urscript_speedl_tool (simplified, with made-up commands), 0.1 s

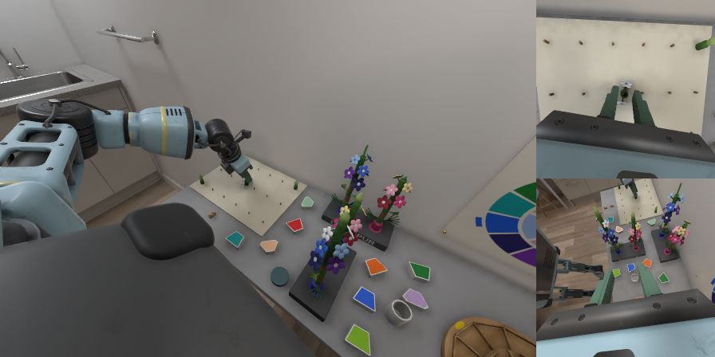R 306 193 100, -54 73 41, 61 0 79, 42. L -79 482 542, 27 93 23, 64 0 -77, 25. Base. Head 44 42. Camera 523, 0 67 74, 100 0 0

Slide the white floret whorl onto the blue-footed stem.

right: speedl(in_tool([0.000, 0.000, 0.000, 0.00, 0.00, 0.00]), a=5)
right: rq_move(158)
left: speedl(in_tool([-0.025, 0.000, 0.050, 0.00, 0.00, 0.00]), a=5)
left: rq_move(197)
set_base([0.000, 0.000, 0.00])
set_head([0.00, 0.00])
